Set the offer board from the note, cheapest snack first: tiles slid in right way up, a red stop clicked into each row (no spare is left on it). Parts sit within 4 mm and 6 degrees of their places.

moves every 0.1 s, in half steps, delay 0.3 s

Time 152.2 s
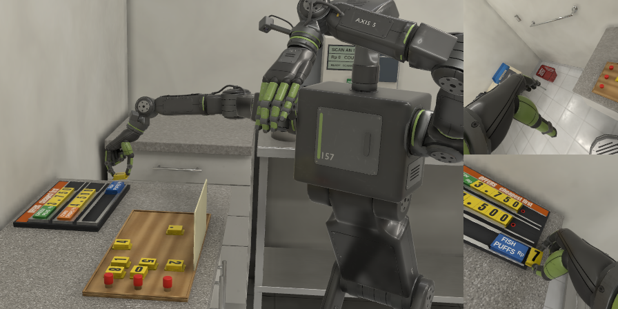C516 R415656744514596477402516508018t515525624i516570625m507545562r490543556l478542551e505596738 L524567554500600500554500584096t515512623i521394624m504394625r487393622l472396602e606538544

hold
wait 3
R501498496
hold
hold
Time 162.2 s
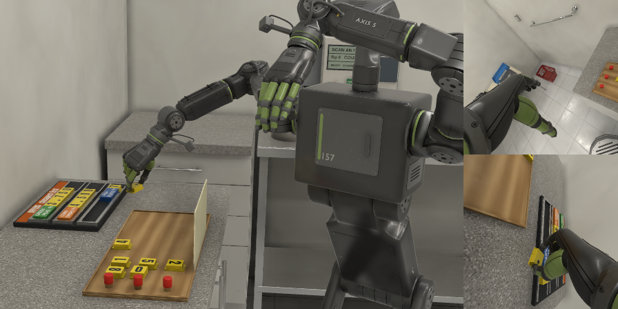C516 R432653706473592530443510418018t515524624i515570625m507545563r490542556l478542551e519576742 L524567554500600500554500584096t515512623i521394624m504394625r487393622l472396602e606538544

R447504570503578495500e431524479
R459508556503562495500
R472510537502544498500
R487508520502524500500
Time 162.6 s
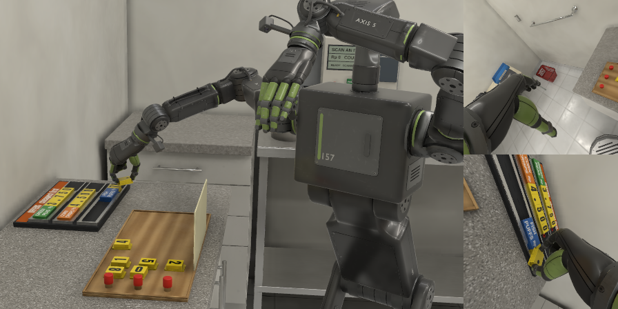C516 R420654724500591540405512472018t515524624i515570625m507545563r490542556l478542551e510582740 L524567554500600500554500584096t515512623i521394624m504394625r487393622l472396602e606538544

R497506507502510500500
R502504500
R502502500
R502502500
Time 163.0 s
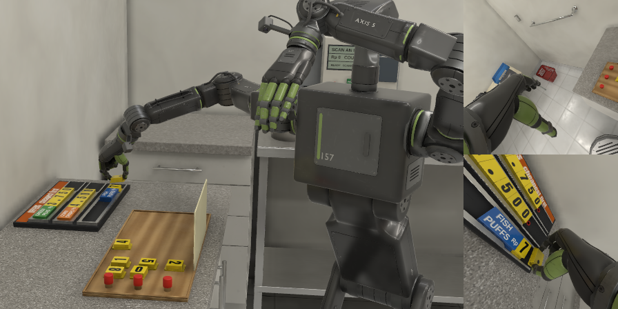C516 R414656733515591538401514506018t515524624i515570625m507545563r490542556l478542551e500585737 L524567554500600500554500584096t515512623i521394624m504394625r487393622l472396602e606538544

hold
R502498498
hold
hold
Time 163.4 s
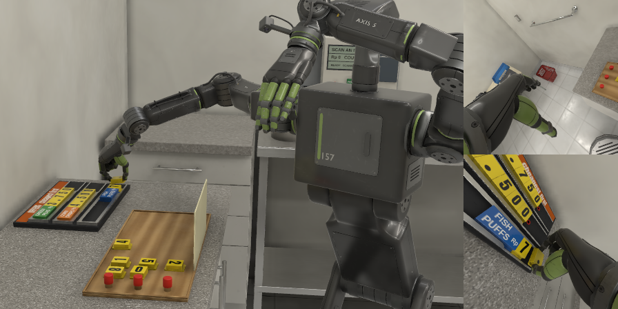C516 R414657733516591539401514508018t515524624i515570625m507545563r490542556l478542551e499585736 L524567554500600500554500584096t515512623i521394624m504394625r487393622l472396602e606538544

hold
R502502500
R504508499
R504508497
R501504496
R497500492
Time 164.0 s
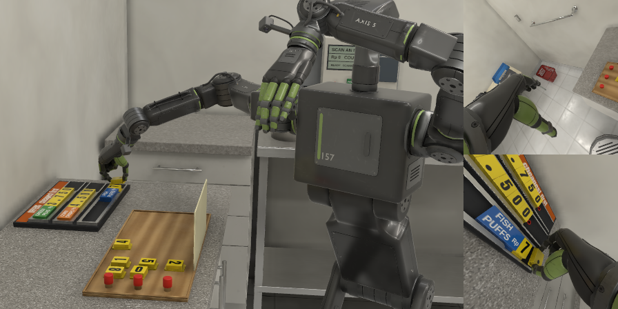C516 R414657733516591539401514508018t515524624i515570625m507545563r490542556l478542551e499585736 L524567554500600500554500584096t515512623i521394624m504394625r487393622l472396602e606538544

R494498489501500504500
R501500482501500516500
R506502475501500528500
R506500464501500520500t502518495r500501500
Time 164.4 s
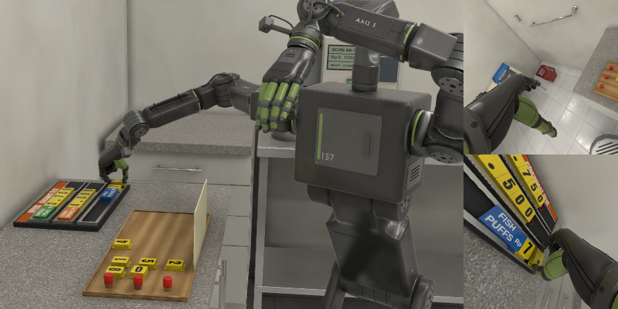C516 R414659733516591539401514508018t515524624i515570625m507545563r490542556l478542551e498585736 L524567554500600500554500584096t515512623i521394624m504394625r487393622l472396602e606538544

R503498461499500508500t502513497i501489497
R501500469t500504499i500496499r499500500
R501498482t499498500i500501500r500499500
R503498491t500496500i501502500
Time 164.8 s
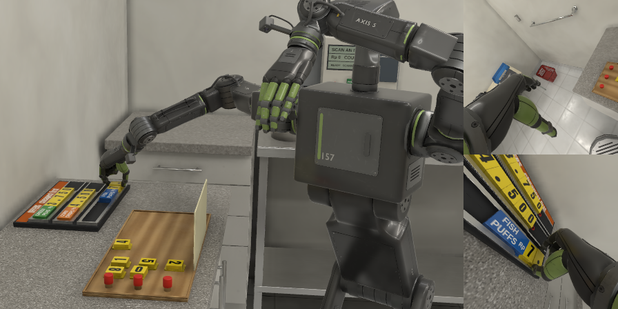C516 R413660727503592539400500508018t515524624i516569625m507545563r490542556l478542551e501587737 L524567554500600500554500584096t515512623i521394624m504394625r487393622l472396602e606538544

Rt500495500i500504500e498508498
Ri500503500
Rm500499502r500500502l500499501
R502496500i500501500m500499506r500499504l500499503
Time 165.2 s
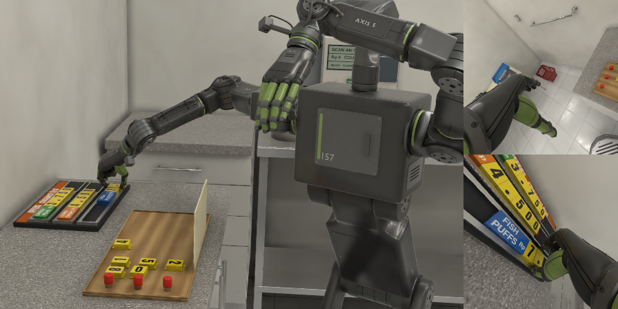C516 R413660723503592539400499508021t515522624i515571625m507545563r490542556l478542551e500587737 L524567554500600500554500584096t515512623i521394624m504394625r487393622l472396602e606538544

R502492498i500501500l501498506
R502486498t500501500m499500509r500499508l501498508
R507480491500498500500t500506500i500495500m499500506r500499506l501499505
R513478480498492500500t500502500i500498500r500500505l500500503
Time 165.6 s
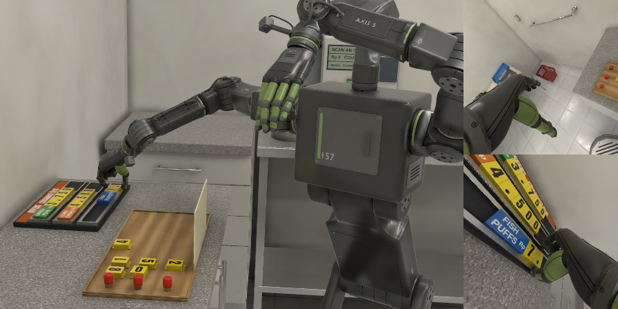C516 R413660723503592539400500508026t515518624i515574625m507544565r490542558l478541552e500588737 L524567554500600500554500584096t515512623i521394624m504394625r487393622l472396602e606538544

R523478457494484499500t500506499i500495499r500500501
R535484433490476500500t500499500i499501500m500500501r500500501
R545490411488468500500e526504510
R553494397486462498500i500502501
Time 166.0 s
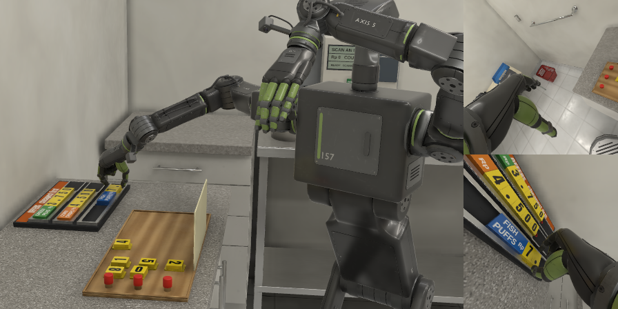C516 R414657720501592538400499505021t515522624i515572625m506544573r490540565l479539559e502587737 L524567554500600500554500584096t515512623i521394624m504394625r487393622l472396602e606538544

R554496389485460496500
R554496389485460495500
R553498387484460493500e494500499
R553498387484460493500e485506495
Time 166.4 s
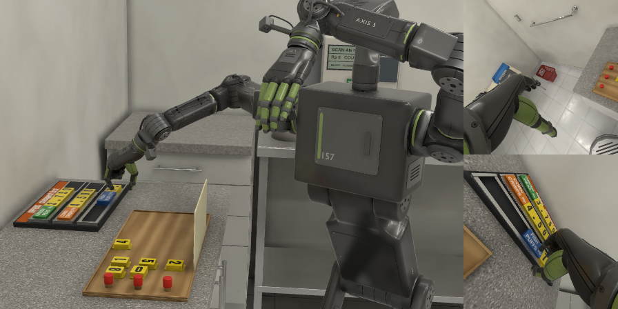C516 R423654702494595529402500482022t515521624i515573625m506543574r490540566l478539560e507587740 L524567554500600500554500584096t515512623i521394624m504394625r487393622l472396602e606537544

R554498389484460493500e474500490
R552496389486460490500e463496486
R552496388488460490500e450498478
R552498388488460488500e443500473
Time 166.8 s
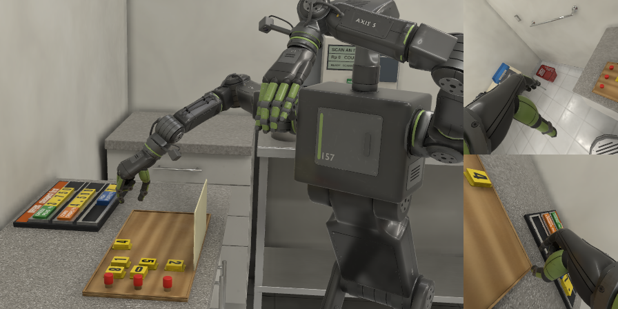C516 R435654676492598516412500453023t515521624i515574626m506543574r490540566l478539560e506586739 L524567554500600500554500584096t515512623i521394624m504394625r487393622l472396602e606538544

R552500389488460488500e437504464
R550496388488460488500e429502455
R550496388490460488500e421500445
R550498388491460485500e419502433
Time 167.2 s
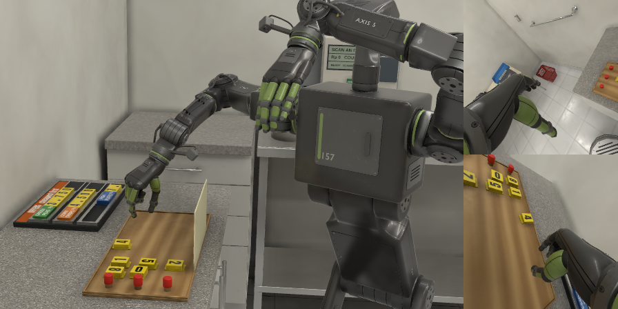C516 R447654652497600505430501428023t515521624i515574626m506543574r490540566l478539560e495586734 L524567554500600500554500584096t515512623i521394624m504394625r487393622l472396602e606538544

R552498388493460485500
R550496388494460487500
R548500392496462487500
R544502401496466487500
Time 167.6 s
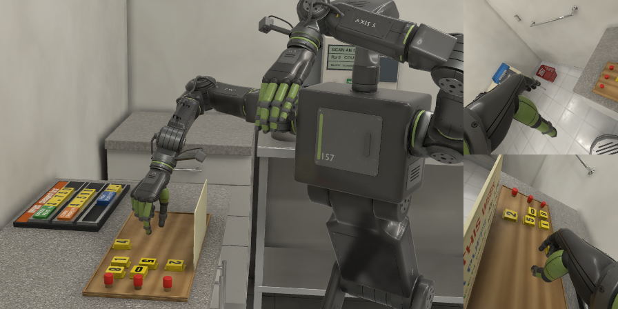C516 R458655626507600498456501410023t515521624i515574626m506543574r490540566l478539560e478587722 L524567554500600500554500584096t515512623i521394624m504394625r487393622l472396602e606538544

R535504421496472489500
R527506445499480492500
R516506473499490496500
R508504490
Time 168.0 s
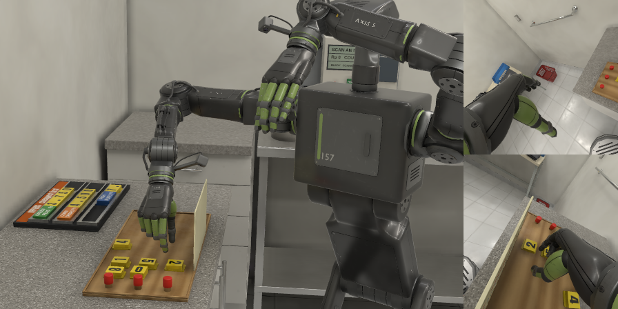C516 R469655603519598499483502401023t515521624i515574626m506543574r490540566l478539560e462587701 L524567554500600500554500584096t515512623i521394624m504394625r487393622l472396602e606538544

R504504499
hold
hold
R502500500
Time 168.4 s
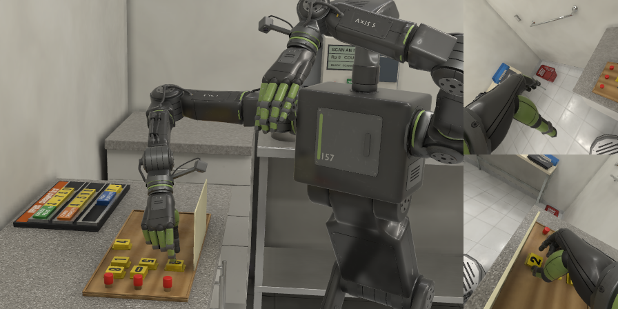C516 R473657595523597500493502400023t515521624i515574626m506543574r490540566l478539560e458588692 L524567554500600500554500584096t515512623i521394624m504394625r487393622l472396602e606537544

hold
R502498502500498500500
hold
hold
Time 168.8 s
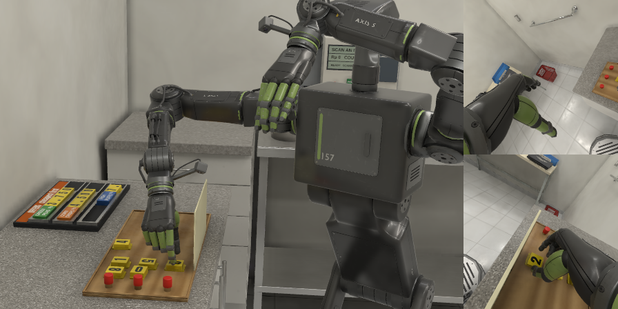C516 R473658595523597500493501400023t515521624i515574626m506543574r490540566l478539560e458588692 L524567554500600500554500584096t515512623i521394624m504394625r487393622l472396602e606538544

R504508501
R505518503
R505518503500498500500
R504514501t500505501i499494500
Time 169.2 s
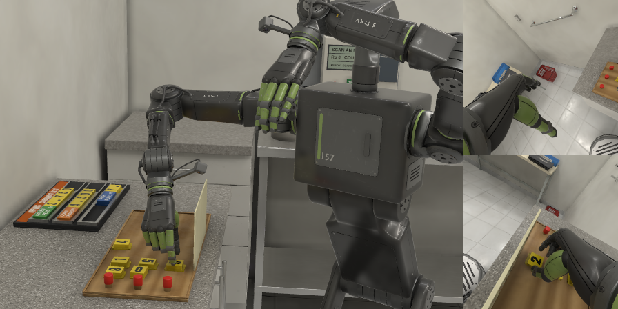C516 R472658595523597500494501400023t515521624i515574626m506543574r490540566l478539560e458588692 L524567554500600500554500584096t515512623i521394624m504394625r487393622l472396602e606538544

hold
R502502500t500505500i500494500
Rt500506500i500493500 L504498501
Rt500507498i501492498r500500499
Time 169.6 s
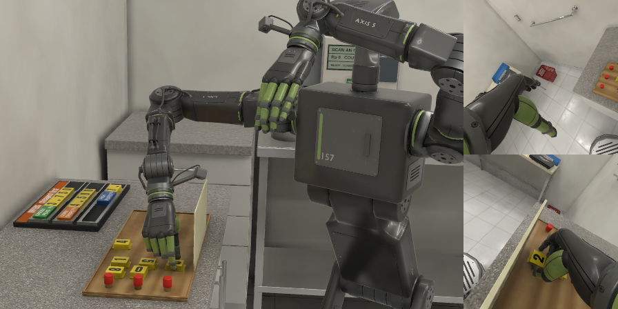C516 R473661595523597500494501400023t515521624i515574626m506543574r490540566l478539560e458589691 L524567554500600500554500584096t515512623i521394624m504394625r487393622l472396602e606538544

R504492501t501514496i502487496m500500497r500500497l501500498
R504486501t502519494i503482494
R502478500m500500497r500500497l501500497
R501474504500502500500m500500497r500500497
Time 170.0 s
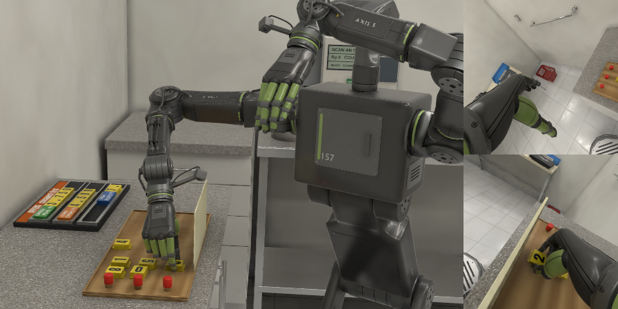C516 R473662595523597500494501400016t515525625i515569626m506543574r490540566l478539560e458589691 L524567554500600500554500584096t515512623i521394624m504394625r487393622l472396602e606538544

R495470517500510500500m500500497r500500497l500500498
R488470535500522500500m500500497r500500497l500500498
R476476561500538500500
R468484585500552498500m500500497r500501497l500501498
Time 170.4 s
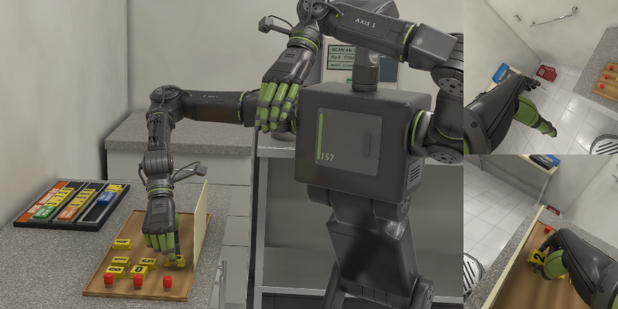C516 R473658595523597500494501400014t515526624i515568625m506544570r490540562l479540557e458588692 L524567554500600500554500584096t515512623i521394624m504394625r487393622l472396602e606538544

R463492602497562496500e571498605 Le498500500
R460496610497568496500m500500497r500501498l500501498e585502603
R461498612499572496500e591502594
R461500614500572498500m500501498r499501498l500501498e597506581
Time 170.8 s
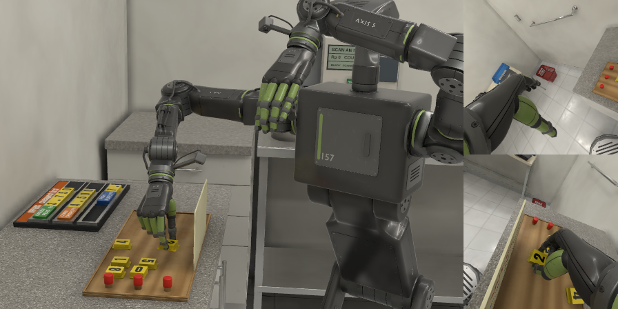C516 R468654605522597495472501404014t515526624i515568625m506544567r490540560l479540555e466587708 L524567554500600500554500584096t515512623i521394624m504394625r487393622l472396602e606538544

R461498612498572498500
R461498612498570498500
R461498612498570498500m500501499r500502499e588518541
R461498612498572498500e583528532
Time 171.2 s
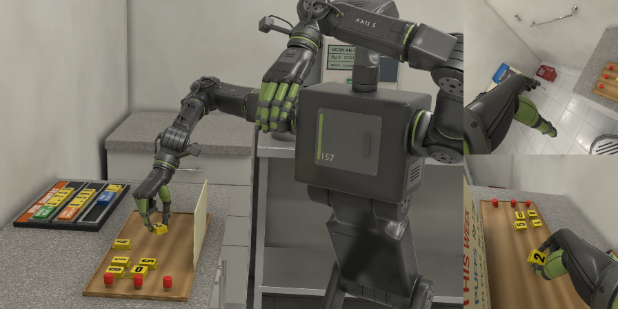C516 R459653629519597482428501431014t515526624i515568625m506544564r490541557l478541552e487588729 L524567554500600500554500584096t515512623i521394624m504394625r487393622l472396602e606538544

R461498612498572500500
R460498610498572500500
R460500610498570500500
R460500610498570500500e525510504
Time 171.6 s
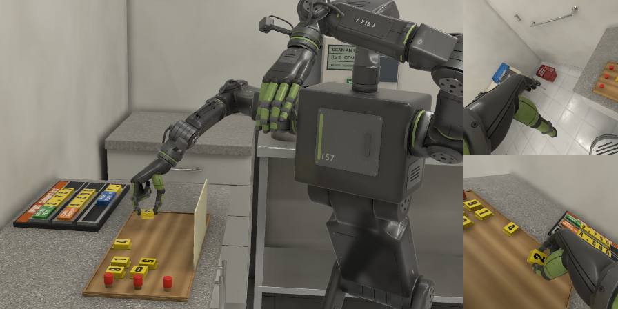C516 R447653657505596472401501486015t515526624i515568625m506545563r490543556l478542551e507592739 L524567554500600500554500584096t515512623i521394624m504394625r487393622l472396602e606538544

R460498608498572500500e509500503
R458496609498572502500
R458496609500572502500
R460498606500572502500
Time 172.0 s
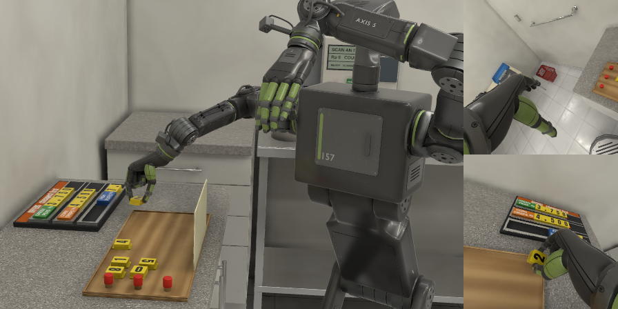C516 R439653679491595471406501533015t515526624i515568625m506545562r490543556l478542551e517595742 L524567554500600500554500584096t515512623i521394624m504394625r487393622l472396602e606538544

R459498605498570502500
R457498605498570502500e461520486
R459500601500568502500
R463502592500564502500
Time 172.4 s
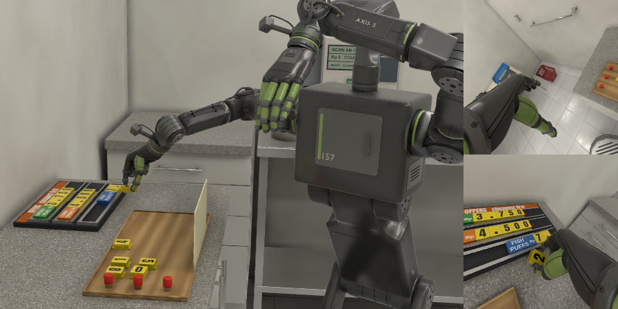C516 R429653703476595479437501578015t515526624i515568625m506545562r490543556l478542551e516597741 L524567554500600500554500584096t515512623i521394624m504394625r487393622l472396602e606538544

R470504572502550502500
R480506548502534502500
R490508524500518502500
R497506509500508502500
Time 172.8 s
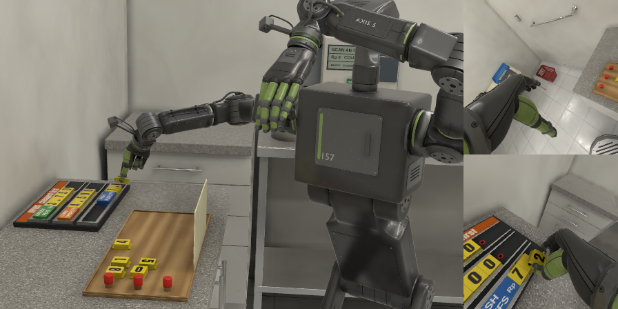C516 R418654730466594495491501600015t515526624i515568625m506545562r490543556l478542551e507601738 L524567554500600500554500584096t515512623i521394624m504394625r487393622l472396602e606538544

R500504502
R500502500
hold
R502498498
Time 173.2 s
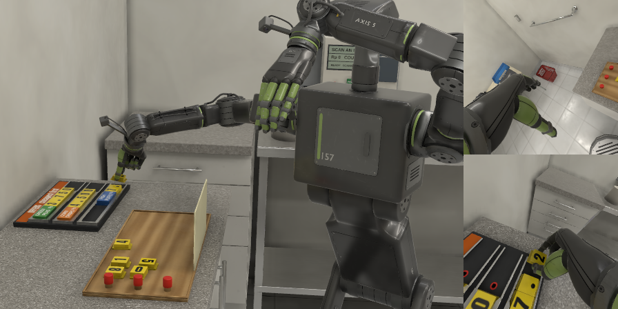C516 R415656737464593502508501600015t515526624i515568625m506545562r490543556l478542551e502602736 L524567554500600500554500584096t515512623i521394624m504394625r487393622l472396602e606538544

R502498498
hold
hold
R502504498
R501512496502500502500
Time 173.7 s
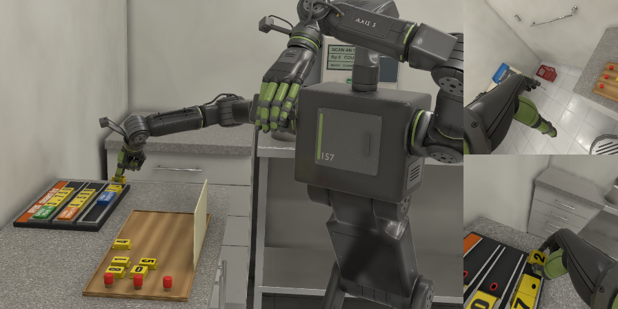C516 R414657738464593502508501600015t515526624i515568625m506545562r490543556l478542551e502602736 L524567554500600500554500584096t515512623i521394624m504394625r487393622l472396602e606538544

R501510492
R502506489
R506502489
R508498486500500498500
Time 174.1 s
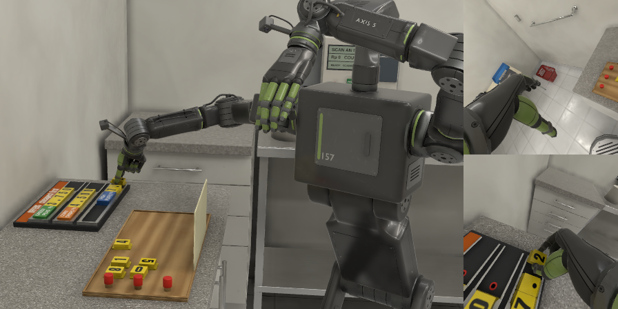C516 R414659737464593503508500600015t515526624i515568625m506545562r490543556l478542551e501602736 L524567554500600500554500584096t515512623i521394624m504394625r487393622l472396602e606538544

R501500482497500484500
R494504475497498472500
R492502465499500480500
R495500458499500492500
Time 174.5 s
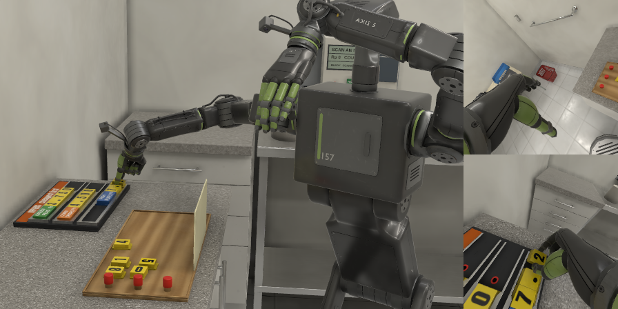C516 R415659735466594503508500600015t516527624i516568626m506545562r490543556l478542551e501602735 L524567554500600500554500584096t515512623i521394624m504394625r487393622l472396602e606538544

R498498464
R501496471500500500500t501513497i501486496
R501498482t500504499i500495499e493508493
R500498490t500499500i500501500e495508495
